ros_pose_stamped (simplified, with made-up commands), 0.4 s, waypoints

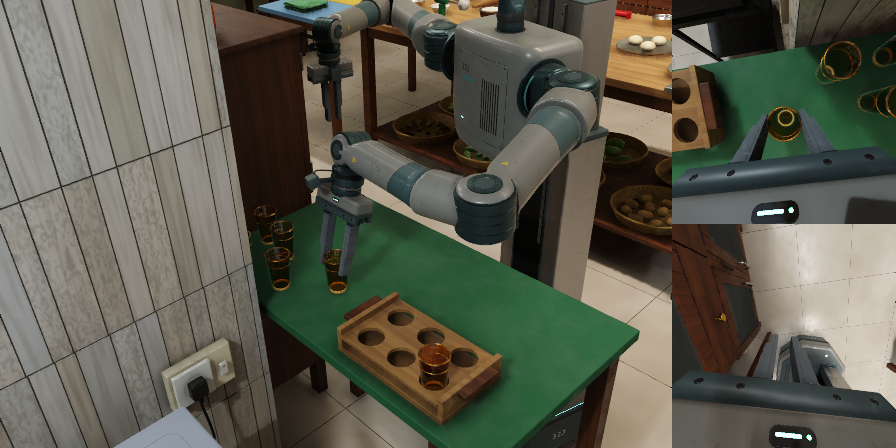R 291 -510 867, 0 0 -100, -100 1 0, 22. L 596 141 821, 25 7 -97, 26 -97 0, 54. Base. Camera 1051 1236 1648, -33 -78 -52, -90 43 -7
right_pose: {position: {x: 0.2909, y: -0.5100, z: 0.8673}, orientation: {x: -0.705, y: 0.709, z: 0.001, w: 0.003}}
right_gripper: {position: 0.0219}
left_pose: {position: {x: 0.5964, y: 0.1414, z: 0.8214}, orientation: {x: -0.983, y: -0.128, z: -0.131, w: 0.018}}
left_gripper: {position: 0.0538}
base: {forward: 0.0000, left: 0.0000, turn_left: 0.000}

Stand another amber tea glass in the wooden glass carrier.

right_pose: {position: {x: 0.2909, y: -0.5102, z: 0.8671}, orientation: {x: -0.705, y: 0.709, z: 0.001, w: 0.003}}
left_pose: {position: {x: 0.5941, y: 0.1509, z: 0.8908}, orientation: {x: -0.982, y: -0.132, z: -0.130, w: 0.019}}
left_gripper: {position: 0.0505}
